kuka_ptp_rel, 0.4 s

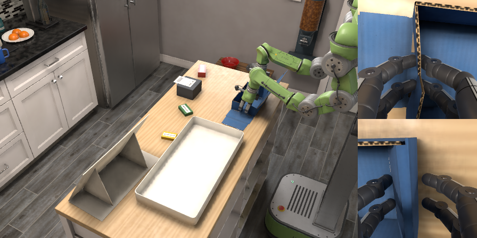R joints -9 -10 50 66 137 132 -126, 485 -109 908, 0 9 -100, -3 -100 -9, 36, tips 18 -38 147, 18 14 147, -18 13 147, -18 -38 146. L joints -13 -24 59 69 144 112 -111, 484 97 906, 20 -7 -98, 3 -100 7, 0, tips 19 5 146, 18 -7 145, -18 -7 145, -18 6 145. Torso joints 799. Base. Camera 20 1624 2133, 39 -66 -64, -87 -50 -1

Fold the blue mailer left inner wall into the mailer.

R: PTP_REL {A1 0.48, A2 -0.36, A3 0.07, A4 0.21, A5 0.05, A6 -0.07, A7 -0.44}
R: GRIP(28.1)
R: SET_index({index_x 0.0, index_y -5.6, index_z 0.1})
R: SET_middle({middle_x 0.0, middle_y -5.6, middle_z 0.1})
